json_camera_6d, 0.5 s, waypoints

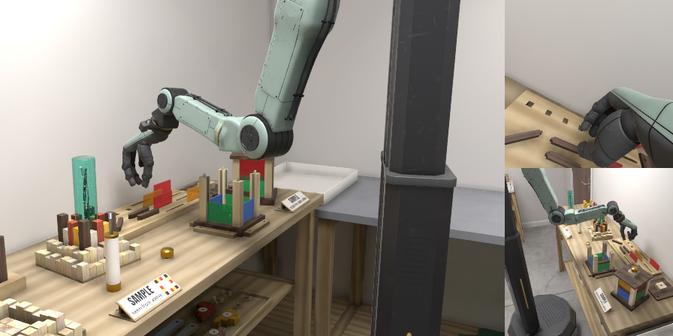R -318 35 1522, -1 98 22, -80 -14 59, 19, tips 20 37 149, 30 75 150, 8 75 150, -13 48 80. Base. Camera 467, 1 -98 -21
{"arm": {"position": [-0.318, 0.035, 1.522], "rotation": [-0.604, 0.170, -0.778, -0.797, -0.138, 0.588], "gripper": 0.019, "thumb": [0.020, 0.037, 0.149], "index": [0.030, 0.075, 0.150], "middle": [0.008, 0.075, 0.150], "ring": [-0.013, 0.048, 0.080]}, "base": [0.000, 0.000, 0.000]}

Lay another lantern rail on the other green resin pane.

{"arm": {"position": [-0.332, 0.109, 1.535], "rotation": [-0.447, 0.181, -0.876, -0.895, -0.105, 0.434], "gripper": 0.019, "thumb": [0.020, 0.037, 0.149], "index": [0.030, 0.075, 0.150], "middle": [0.008, 0.075, 0.150], "ring": [-0.013, 0.048, 0.080]}, "base": [0.000, 0.000, 0.000]}
